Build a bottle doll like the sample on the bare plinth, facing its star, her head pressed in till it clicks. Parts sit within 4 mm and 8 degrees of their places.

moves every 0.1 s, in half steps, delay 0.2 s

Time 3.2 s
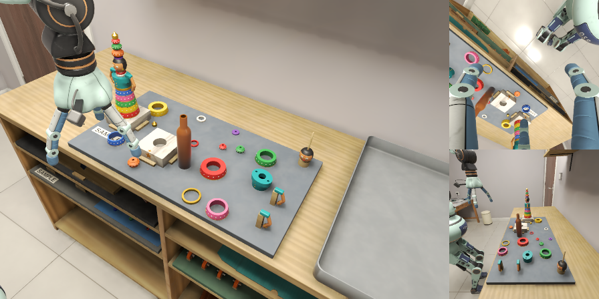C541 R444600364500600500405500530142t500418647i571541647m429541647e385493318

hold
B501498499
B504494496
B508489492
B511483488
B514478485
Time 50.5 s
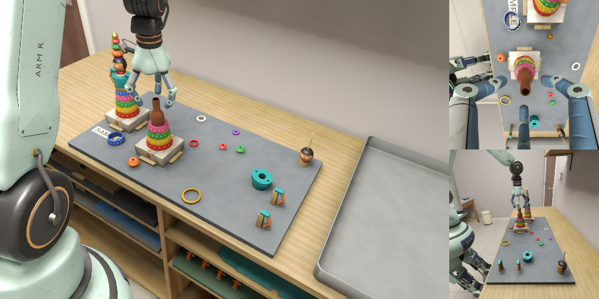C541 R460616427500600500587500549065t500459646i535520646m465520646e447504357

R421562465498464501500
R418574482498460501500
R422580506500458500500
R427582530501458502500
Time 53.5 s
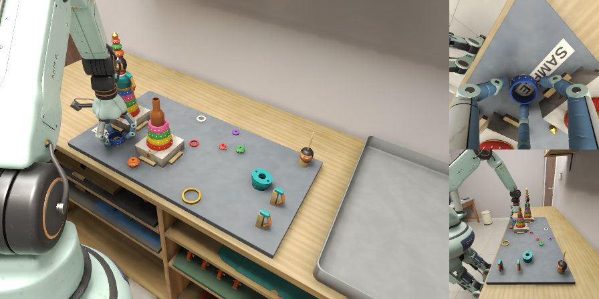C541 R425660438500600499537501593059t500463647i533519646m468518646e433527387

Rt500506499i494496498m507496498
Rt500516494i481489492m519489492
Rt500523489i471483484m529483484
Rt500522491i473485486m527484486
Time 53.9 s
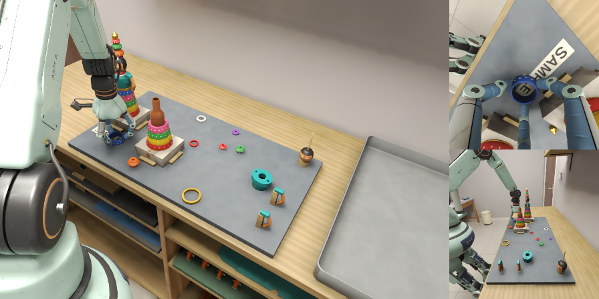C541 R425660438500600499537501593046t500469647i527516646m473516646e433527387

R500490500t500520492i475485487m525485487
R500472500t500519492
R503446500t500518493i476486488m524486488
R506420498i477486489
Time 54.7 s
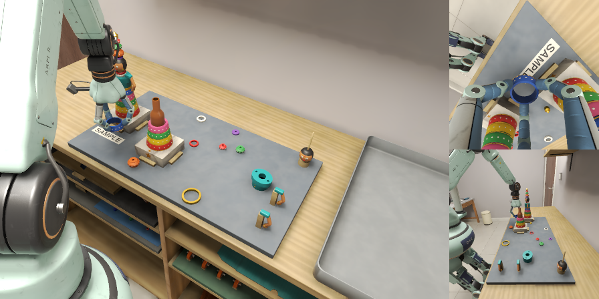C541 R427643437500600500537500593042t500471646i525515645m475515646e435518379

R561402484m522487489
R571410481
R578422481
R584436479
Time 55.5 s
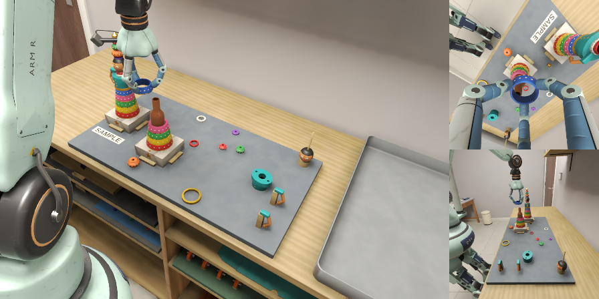C541 R454607430499600501536500593042t500471646i525515645m475515646e445502355

R510518497
hold
R500502500
hold
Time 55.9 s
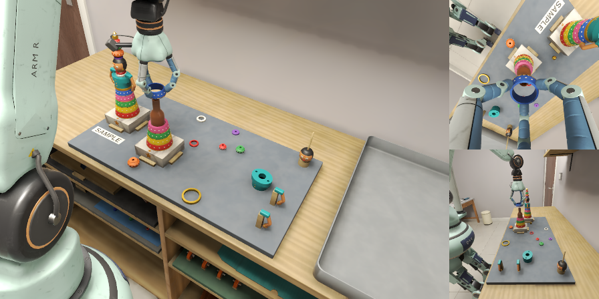C541 R461609428499600500536500593042t500471646i525515645m475515646e447502355

hold
hold
R497526500
R496550501
R497560500
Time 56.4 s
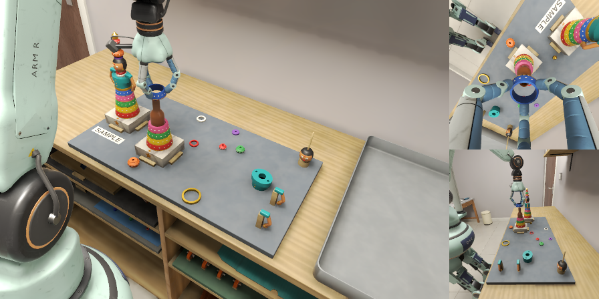C541 R461610428500600500536500593042t500471646i525515645m475515646e447502355

R499560498
R500548500
R500536500
R500536500
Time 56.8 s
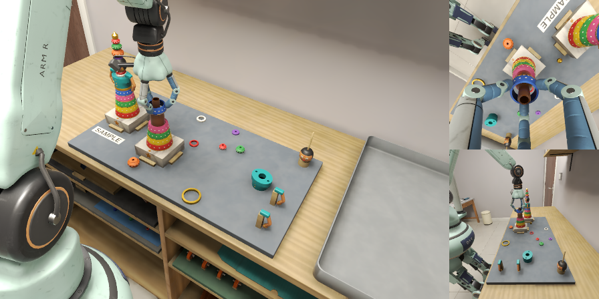C541 R461622428500600500536500593042t500471646i525515645m475515646e448506361

R500536500
R500530500
R500520500
R500510500
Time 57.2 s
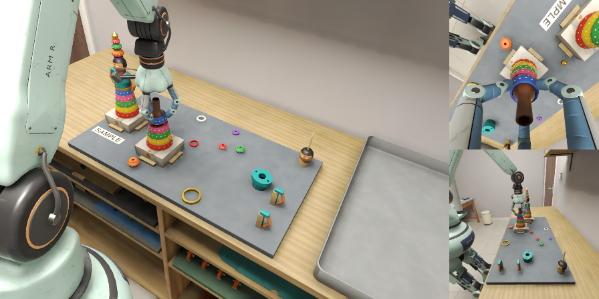C541 R461630428500600500536500593042t500471646i525515645m475515646e449508365

hold
R500500500
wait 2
Rt500514495i482490492m518489492
Rt500498503i495497501m505497501
Rt500473506i515509505m483509506
Rt500459504i534520504m462522503
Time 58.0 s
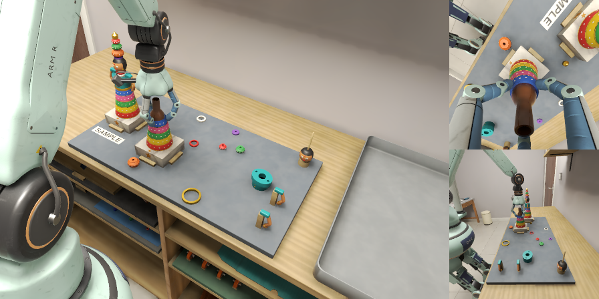C541 R461632428500600500536500593042t500471646i525515645m475515646e449509366

Rt500455499i537521502m458524500
Rt500471496i530517497m469518496
Rt500485496i519511495m484509495
Rt500493497
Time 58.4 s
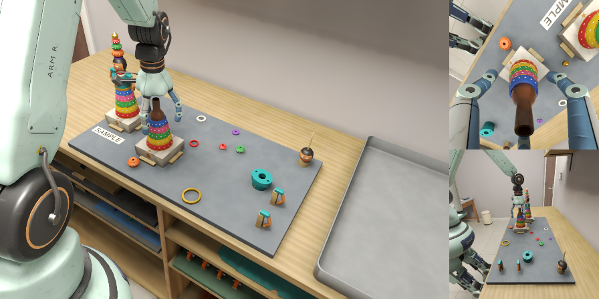C541 R461632428500600500536500593111t500434651i552530651m445532651e449509366

Rt500496498
hold
R500486500t500513500i490494500m510495500
R500458500m511494500
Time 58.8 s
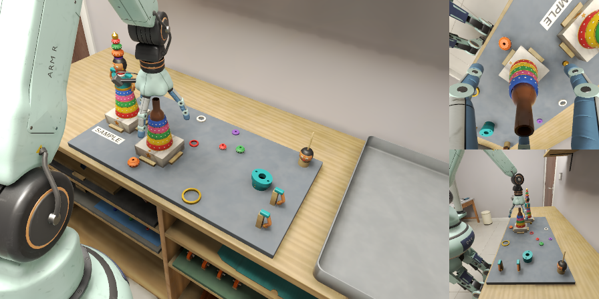C541 R461632428500600500536500593142t500418647i570541647m429540647e449509366

R500438500t500512500i490494500m510495500
R500434500t500507499i491495499m509495499
R502446499t500506500i491495500m509495500
R509464498499502498500t500505500i491495500m510494500
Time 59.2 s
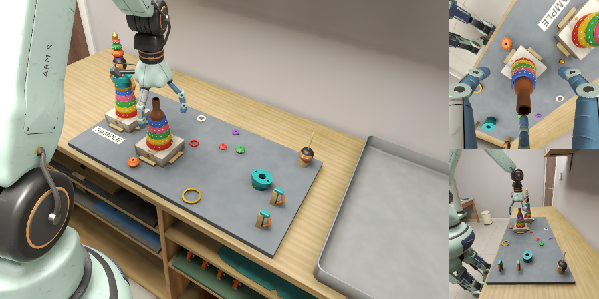C541 R461624428500600500536500593123t500430647i560535647m440535647e448507362

R528488494499506498500t500506500i490494500m510494500
R554512489500512500500t500507500i490494500m510494500
R574536479500518500500t500508500i490494500m510494500
R587554466500524500500t500508500i490494498m510494498
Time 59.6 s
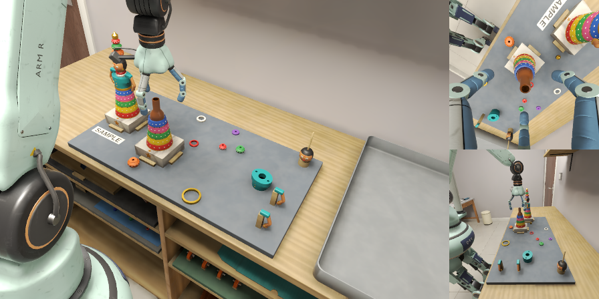C541 R463616427500600500538500592103t500437647i550529647m450529647e448504358

R587564452500528500500t500508500i490494494m510494494
R576572438500528500500t500508500i490494490m510494490
R557576426500528500500t500508500i495497494m505497494
R541578416499530498500t500512495i496498495m504498495
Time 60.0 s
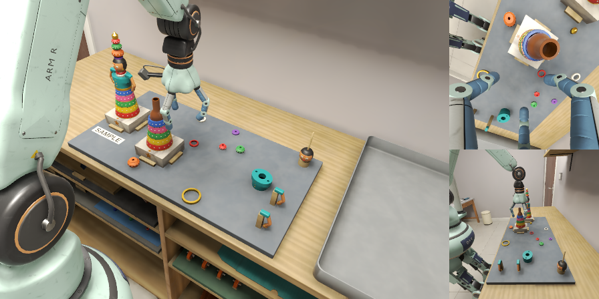C541 R481627420500600500553500585077t500447647i538522645m463522645e456507360

R523574412499528498500t500512491
R507570410499526498500t500510493i496498497m504498497
R496560415500522500500t500507501i490494495m510494495
R490546427502516499500t500500501i500500499m499500499
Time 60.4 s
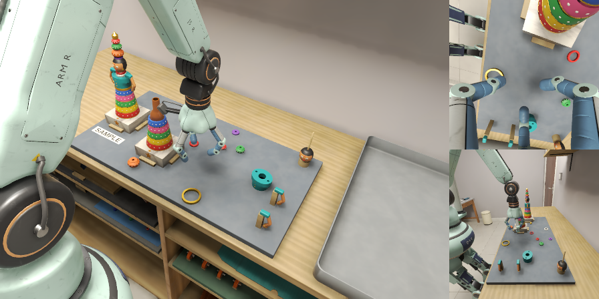C541 R490643403499600500570501571058t500460643i531518637m470518637e463510361

R489534446499512498500t500502498i499500500m500499500
R491522464499508498500t500499495i505503502m495503502
R493512480500504500500
R496504491t500499498
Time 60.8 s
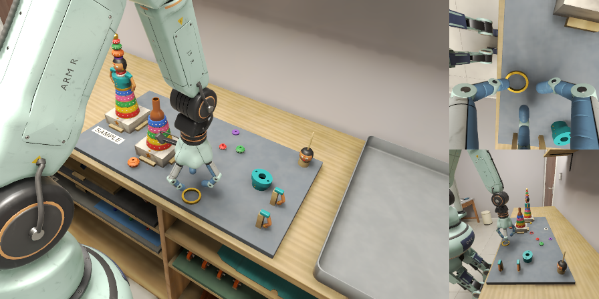C541 R488654387500600500579500561049t500465641i527515635m473515635e467511360

hold
hold
hold
Ri501500500
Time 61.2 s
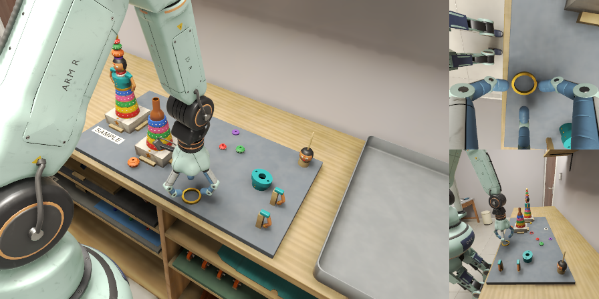C541 R487655384500600500580500560053t500465636i529517636m470517636e468511360

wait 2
R500520500
R501538502
R501544502
R500540500
R500530500
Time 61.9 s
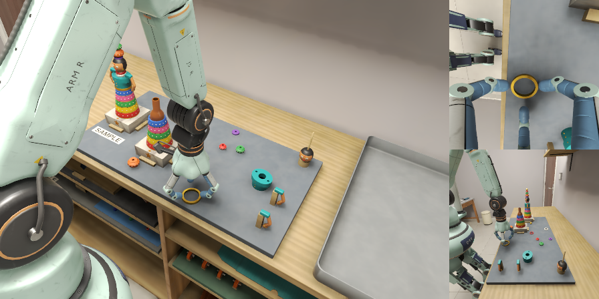C541 R487659384500600500580500560053t500465636i530517636m470517636e470514363

R500522500
R500522500i500500501m499500501
hold
Rt500500503i500500502m499500502
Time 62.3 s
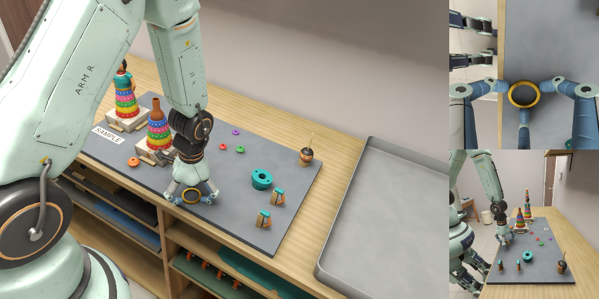C541 R487664384500600500580500560054t500465634i530518635m470518635e473518366

Ri500500503m499500503
Rt500500504
Rm499500504
Rt500505500i495496499m505497499
Rt500506498i490494498m505497498
Rm509494498
Ri496497499m504497499
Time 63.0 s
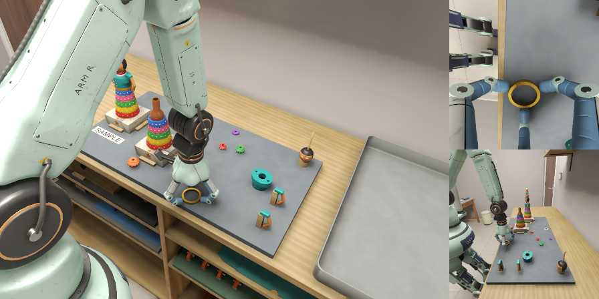C541 R487664384500600500580500560054t500465635i530518635m470518635e472518366

Rt500500502i501500500m501499500
Rt500502501i498499499m504498499
R501514502t500504500i495497498m506496498
R501508502t500504501i495497499
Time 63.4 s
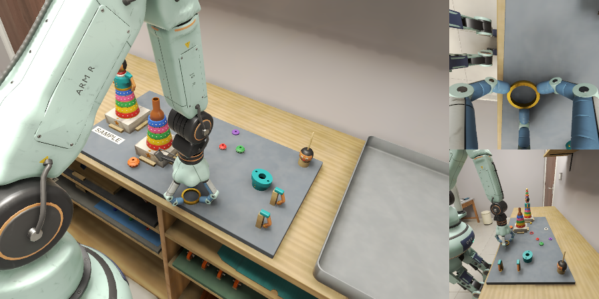C541 R487664384500600500580500560048t500467632i527515633m472516632e473518367

R501502502t500505500i494497498
R501498502m506497498
R501496502
R500496500
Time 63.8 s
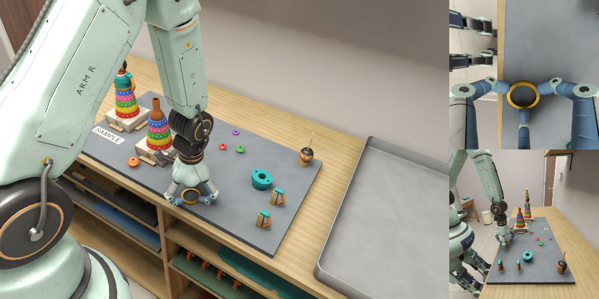C541 R487664384500600500580500560046t500467633i526515632m473515632e473518367

R500494500
R500492500
R500490500
R496476505500502500500
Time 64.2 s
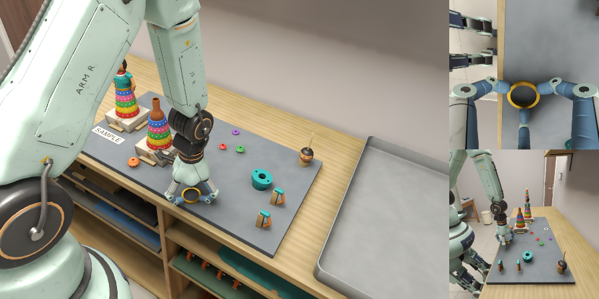C541 R487664384500600500580500560046t500468633i526515632m473516632e472518366

R491458512500506500500
R480434530500512500500
R471418547498518501500
R463406561498522501500
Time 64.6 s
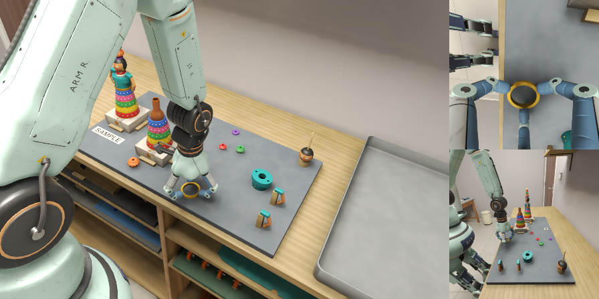C541 R486658386500600500581500558046t500468633i526515632m473516632e469514363

R458406564500524500500
R455406569500524500500
R454408572501526502500
R454410575501528502500
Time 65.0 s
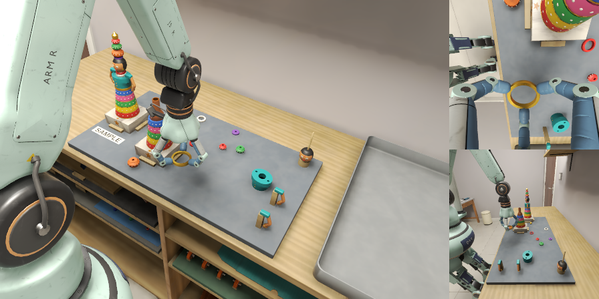C541 R479639398500600500589500545046t500468633i526515632m473516632e457504355

R454414575500528503500
R454428572500526503500
R456442568500526500500t500505498
R464468558500522500500
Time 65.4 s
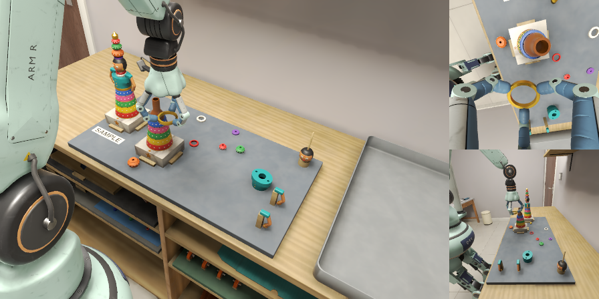C541 R469619414500600500596500526046t500468633i526515632m473516632e449501351

R472492546501516502500
R485512529501510502500
R494522512
R497518502
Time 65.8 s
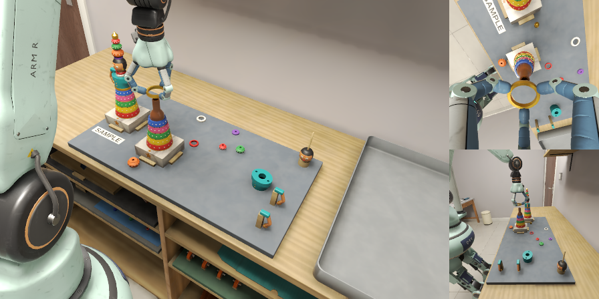C541 R462611427500600500599500510046t500468633i526515632m473516632e447502355

hold
hold
hold
hold
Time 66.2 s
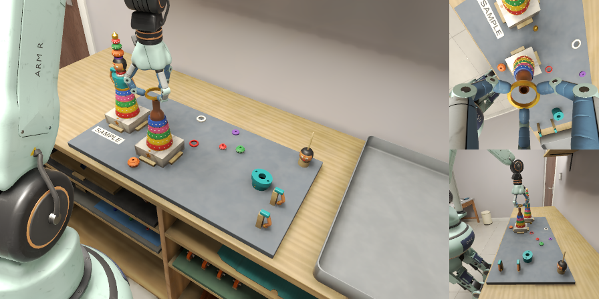C541 R461614428500600500600500509046t500468633i526515632m473516632e447504358

R503524500
R503550500
R500562500
R500558500
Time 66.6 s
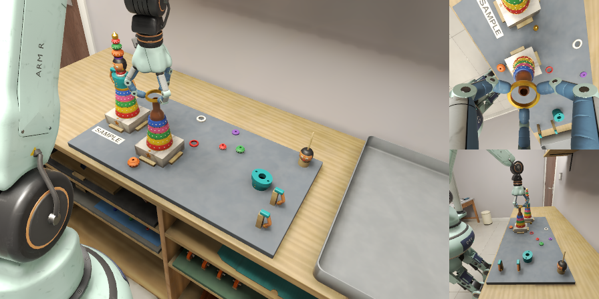C541 R461618428500600500600500509046t500468633i526515632m473516632e447504358

R500548500
R500534500
R500522500
R500514500
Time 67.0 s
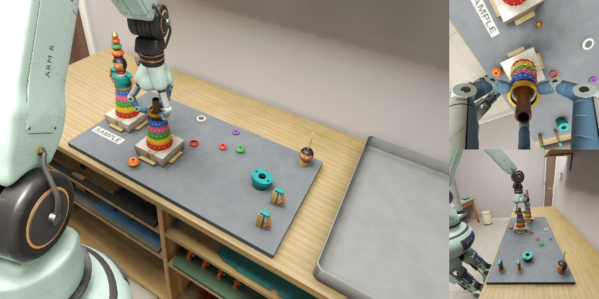C541 R461629428500600500600500509046t500468633i526515632m473516632e449508365

R500508500
hold
hold
hold
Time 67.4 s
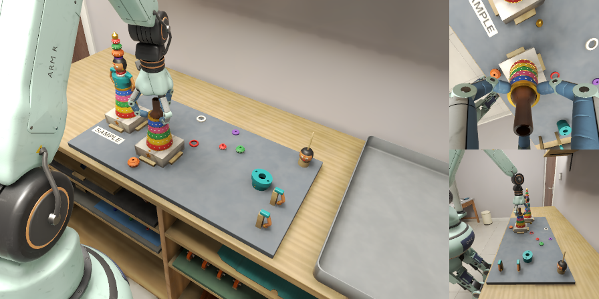C541 R461632428500600500600500509046t500468633i526515632m473516632e449510367

Rt500503498i498499499m503498499
Rt500501500i499500500m501500500
Rt500498503i502501501m498501502
Rt500494507i503502504m496502505
Rt500489512i510506513m490505513
Rt500488510i509505512m492504511
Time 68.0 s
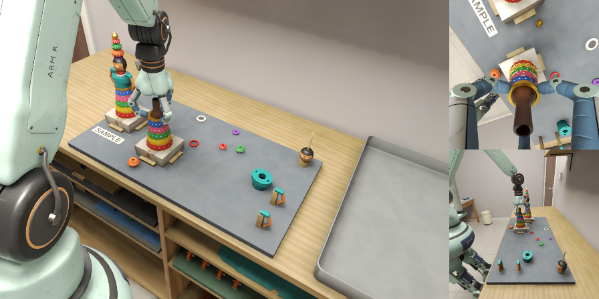C541 R461632428500600500600500509048t500467634i527516633m472517633e449510367

Rt500493506i508505509m492504508
Rt500496502m497502503
Rt500500501
hold
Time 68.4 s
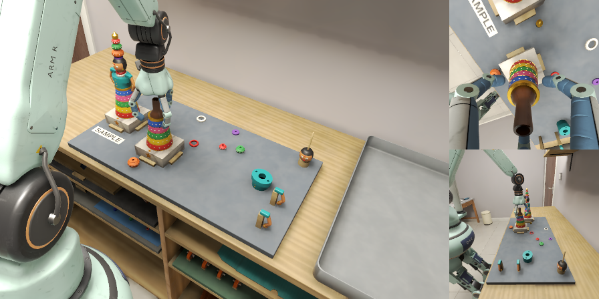C541 R461632428500600500600500509071t500455646i537522645m463521645e449510367

hold
hold
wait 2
R500484500
R500458500
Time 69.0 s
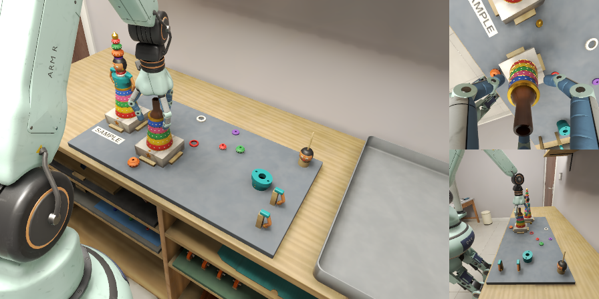C541 R461632428500600500600500509074t500455647i539523646m461523646e449510367

R499444498
R500444500
R505456494500504500500
R512474483500510500500
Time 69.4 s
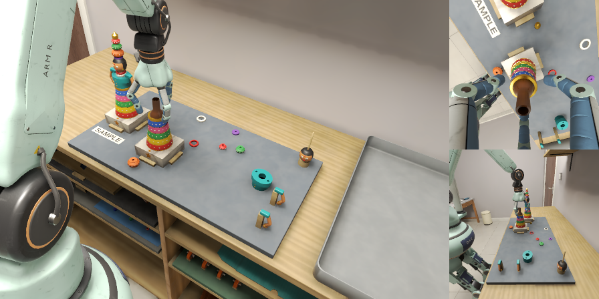C541 R461624428500600500600500509074t500455647i539523646m461523646e448507362

R528496461498522501500
R547514437498534501500
R566526422500546500500
R578534418500554500500
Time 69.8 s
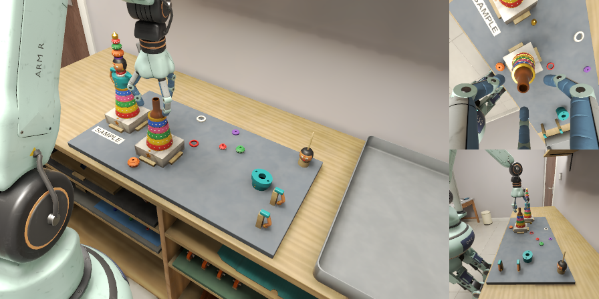C541 R464618424500600500600500500074t500455647i539523646m461523646e448503357

R589540422499558498500
R596544432499560498500
R602548443499562498500
R606548455499560498500
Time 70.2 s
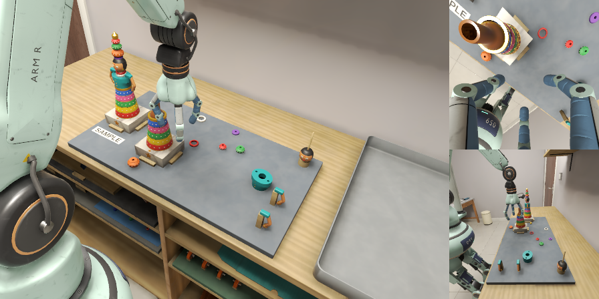C541 R479625407499600501593501463074t500455647i539523646m461523646e453502351

R611548468499558498500
R615550480499560498500
R614548491499558498500
R611546501500554497500
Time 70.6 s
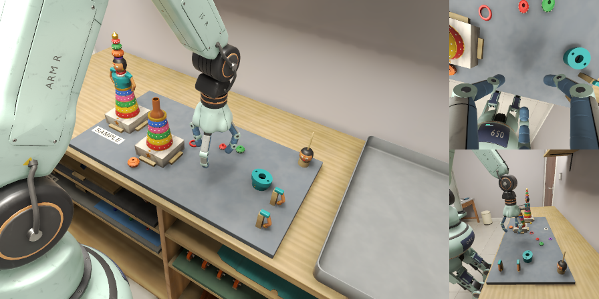C541 R502635397499600500567501426074t500455647i539523646m461523646e466507354

R600540509500546497500
R585534513500538500500
R564524514500528500500
R541516511500518497500
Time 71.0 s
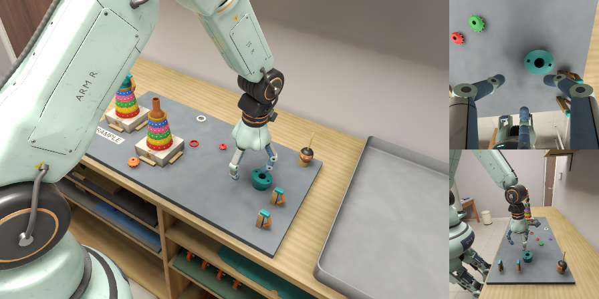C541 R525645396499600500533500406074t500455647i539523646m461523646e481518359

R520510507500510497500
R508504504
hold
R500500500
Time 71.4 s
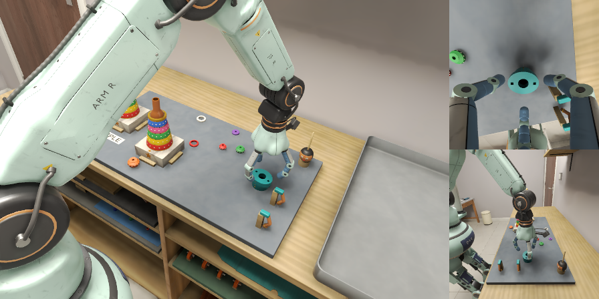C541 R535649398499600500518500402074t500455647i539523646m461523646e487524361

hold
hold
R498516501
R500532503
R500538503
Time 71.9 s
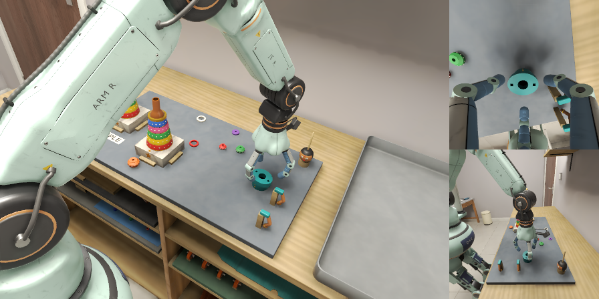C541 R535649398500600500518500402074t500455647i539523646m461523646e487525361

R500534500
R499528498
R500518500
hold
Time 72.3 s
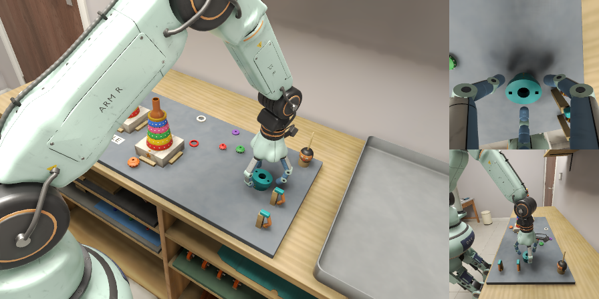C541 R535656399500600500518500402074t500455647i539523646m461523646e490529364

R500504500
R500500500
hold
hold
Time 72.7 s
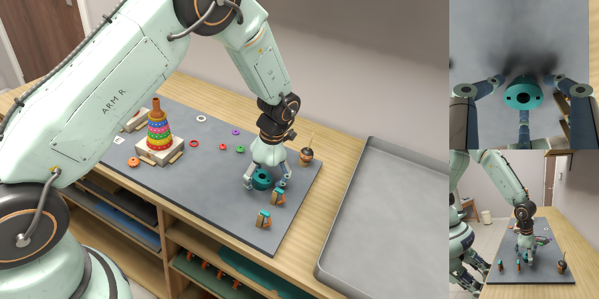C541 R535659398500600500518500402074t500455647i539523646m461523646e491530364

Rt500508493i489493486m510494487
Rt500512489
Rt500512487i491494488m510494488
Rt500507495i500500501m501499500
Rt500503502i496498503m505497502
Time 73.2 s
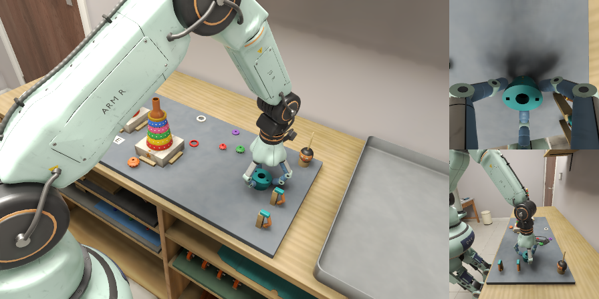C541 R535658399500600500518500402053t500464639i529517635m470517636e491530364

Rt500505502i490495500m511493499
R498492501t500506501i487493496m514491496
R498478501t500508497i487494493m514492493
R485462504500498500500t500509495
